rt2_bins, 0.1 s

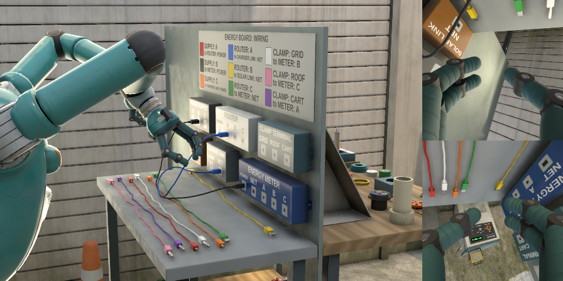R 496 -121 176, 47 -49 -73, 87 41 28, 26, tips 0 -22 145, 12 21 146, -12 21 147. L 515 325 201, 47 50 -73, -87 42 -27, 25, tips 0 22 145, 12 -21 147, -12 -21 147. Base. Camera 27 -1535 510, 34 92 -19, 94 -35 -1

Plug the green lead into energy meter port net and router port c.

0 127 119 124 129 129 114 202 128 128 128 128 128 128 128 128 128 126 129 120 128 128 142 204 128 128 128 128 128 128 128 128 128 128 128 128
